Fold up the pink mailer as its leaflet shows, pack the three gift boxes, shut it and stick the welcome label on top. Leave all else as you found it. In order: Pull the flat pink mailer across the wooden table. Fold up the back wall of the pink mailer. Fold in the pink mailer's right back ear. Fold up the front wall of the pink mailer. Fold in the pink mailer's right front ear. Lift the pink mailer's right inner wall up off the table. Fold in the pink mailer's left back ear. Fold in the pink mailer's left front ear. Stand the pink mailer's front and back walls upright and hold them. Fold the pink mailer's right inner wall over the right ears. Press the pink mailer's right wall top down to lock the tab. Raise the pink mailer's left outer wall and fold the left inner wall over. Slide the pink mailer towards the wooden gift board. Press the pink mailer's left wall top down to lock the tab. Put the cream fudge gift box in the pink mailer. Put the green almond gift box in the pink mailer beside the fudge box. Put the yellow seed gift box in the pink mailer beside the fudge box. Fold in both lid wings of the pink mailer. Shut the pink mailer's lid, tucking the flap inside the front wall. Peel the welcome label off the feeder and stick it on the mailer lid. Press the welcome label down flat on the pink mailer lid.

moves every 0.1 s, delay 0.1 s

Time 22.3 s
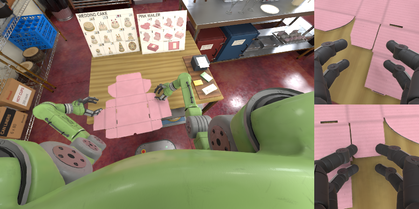C566 R501681353436577504492489599027t518479647i518522647m482522647r482478647e544616276 L396672327558571540545513412059t518537647i518463647m482463647r482538647e421637257

L496500489496505500500
L498498488497505500500
L500495487497504500500
L503493485497504499500
L505493484497505499500
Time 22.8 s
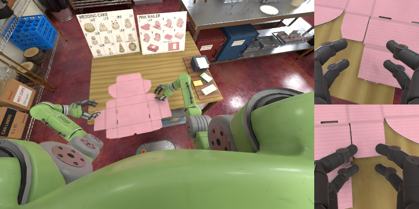C566 R501684353436577503492489599027t518479647i518522647m482522647r482479647e544617276 L393674321561573531538507408059t518537647i518463647m482463647r482538647e419636258

L506492484497505499500
L507490484497505499500
L507490485497504499500
L507492486497504499500
L507492488497504499500
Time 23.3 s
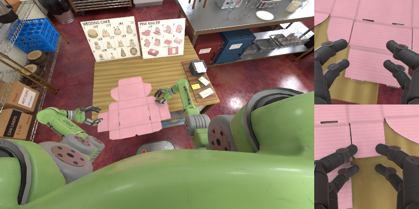C566 R501697353436577503492489599027t518479647i518522647m482522647r482479647e544621279 L396683313564573524532503405059t518537647i518463647m482463647r482538647e421636255

L506493491
Rr500499500 L504496494
Re500506497 L502498497500501500500e497461502
Re500507496 Le495462503
Re500503498 Le495462504
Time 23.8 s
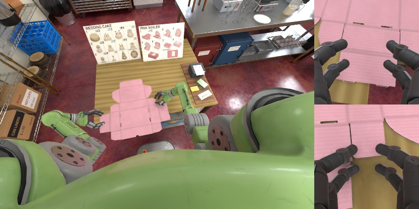C566 R501704353436576504492489599027t518479647i518522647m482522647r482480646e544624281 L398688309565573520529500404059t518537647i518463647m482463647r482538647e422637255

Re500500500 Le495462504
Re500500500 Le495462504
Re500500500 Le495462504
Re500500500 Le495462503
Re500500500 Le495462503
Rr500499501e500504498 Le498482502
Le495465503
R501494500t500497500i500503500m500503500r500495501 L502492499501494499500
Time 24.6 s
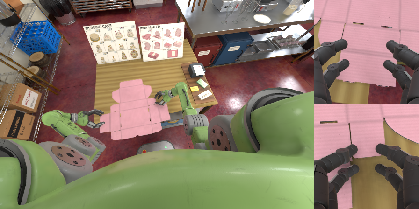C566 R501705353436577504492489599027t518479647i518522647m482522647r482479646e544627280 L398689309566573519528500404059t518537647i518463647m482463647r482538647e421637255

R503483503i500503499 L504479499502482497500
R504473506t500497500r500497500 L505465500503474496500
R505469505 L507458500504471496500
R506469504r500500499 L509454501504470495500
R506470505 L510451501504470495500
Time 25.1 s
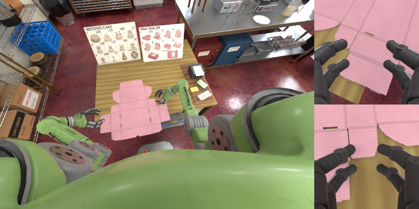C566 R502697355436577504492489599033t518476647i518524646m482524647r482475647e545626279 L400678310558569542557502418059t518537647i518463647m482463647r482538647e431641246

R506471505 L511448502504470496500
R505471505 L512444503504470496500
R506471503 L513440503504471497500
R506470503 L514438502504472497500
R506470503 L515437502504474498500
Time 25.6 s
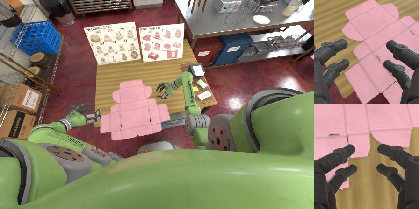C566 R505682357436577504493489599034t518475647i518525646m482525647r482475646e545621279 L404650312530563572592501461059t518537647i518463647m482463647r482538647e448643237

R506471503 L515438502503476498500
R505476502 L512449502503481499500
R503487501 L507471501
hold
hold
